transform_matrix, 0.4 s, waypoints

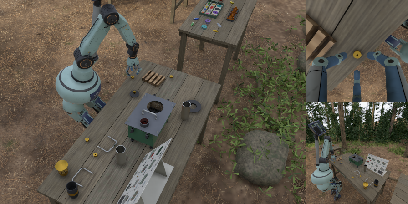R 204 266 61, 0 0 -100, -98 -18 0, 57, tips 0 -36 147, 32 18 147, -31 18 147. Base. Camera 1046 -1326 1575, -27 65 -71, 90 42 5
matrix: 0.178 -0.984 0.000 0.204 -0.984 -0.178 -0.002 0.266 0.002 0.000 -1.000 0.061; gripper: 0.057; thumb: 0.000 -0.036 0.147; index: 0.032 0.018 0.147; middle: -0.031 0.018 0.147
base: 0.000 0.000 0.000

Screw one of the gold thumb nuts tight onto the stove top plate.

matrix: 0.178 -0.984 -0.005 0.204 -0.984 -0.178 0.005 0.266 -0.005 0.004 -1.000 0.047; gripper: 0.028; thumb: 0.000 -0.026 0.145; index: 0.021 0.012 0.144; middle: -0.021 0.012 0.144
